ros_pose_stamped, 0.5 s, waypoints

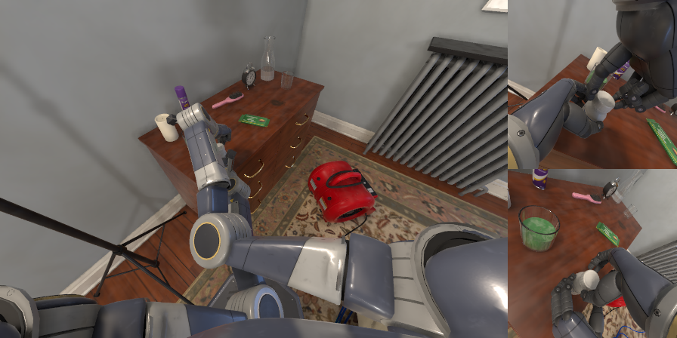R 608 68 99, -1 1 -100, 92 -39 -1, 46, tips 16 16 124, 24 77 126, 6 77 125, -10 43 57, -22 41 52. L 603 69 58, 89 -23 -40, -26 -97 -2, 45, tips 15 -17 124, 21 -76 125, 4 -77 125, -12 -74 122, -27 -73 110. Camera 107 -9 577, 61 -8 -79, -13 -99 0
right_pose: {position: {x: 0.6080, y: 0.0685, z: 0.0992}, orientation: {x: -0.832, y: -0.554, z: 0.001, w: 0.007}}
right_gripper: {position: 0.0462}
right_thumb: {thumb_x: 0.0161, thumb_y: 0.0160, thumb_z: 0.1244}
right_index: {index_x: 0.0240, index_y: 0.0770, index_z: 0.1256}
right_middle: {middle_x: 0.0060, middle_y: 0.0775, middle_z: 0.1251}
right_ring: {ring_x: -0.0103, ring_y: 0.0427, ring_z: 0.0566}
right_little: {little_x: -0.0218, little_y: 0.0411, little_z: 0.0515}
left_pose: {position: {x: 0.6034, y: 0.0686, z: 0.0578}, orientation: {x: 0.830, y: -0.115, z: 0.543, w: 0.063}}
left_gripper: {position: 0.0449}
left_thumb: {thumb_x: 0.0149, thumb_y: -0.0166, thumb_z: 0.1242}
left_index: {index_x: 0.0212, index_y: -0.0762, index_z: 0.1254}
left_middle: {middle_x: 0.0041, middle_y: -0.0769, middle_z: 0.1249}
left_ring: {ring_x: -0.0122, ring_y: -0.0738, ring_z: 0.1216}
left_little: {little_x: -0.0274, little_y: -0.0728, little_z: 0.1096}

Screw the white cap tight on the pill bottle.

right_pose: {position: {x: 0.6087, y: 0.0671, z: 0.0985}, orientation: {x: -0.484, y: -0.875, z: 0.003, w: 0.004}}
right_gripper: {position: 0.0496}
right_thumb: {thumb_x: 0.0154, thumb_y: 0.0144, thumb_z: 0.1243}
right_index: {index_x: 0.0241, index_y: 0.0801, index_z: 0.1256}
right_middle: {middle_x: 0.0060, middle_y: 0.0787, middle_z: 0.1251}
right_ring: {ring_x: -0.0102, ring_y: 0.0410, ring_z: 0.0641}
right_little: {little_x: -0.0210, little_y: 0.0390, little_z: 0.0579}
left_pose: {position: {x: 0.6039, y: 0.0691, z: 0.0558}, orientation: {x: 0.830, y: -0.116, z: 0.542, w: 0.061}}
left_gripper: {position: 0.0303}
left_thumb: {thumb_x: 0.0122, thumb_y: -0.0497, thumb_z: 0.1152}
left_index: {index_x: 0.0207, index_y: -0.0593, index_z: 0.1222}
left_middle: {middle_x: 0.0039, middle_y: -0.0669, middle_z: 0.1230}
left_ring: {ring_x: -0.0119, ring_y: -0.0689, ring_z: 0.1207}
left_little: {little_x: -0.0274, little_y: -0.0726, little_z: 0.1095}
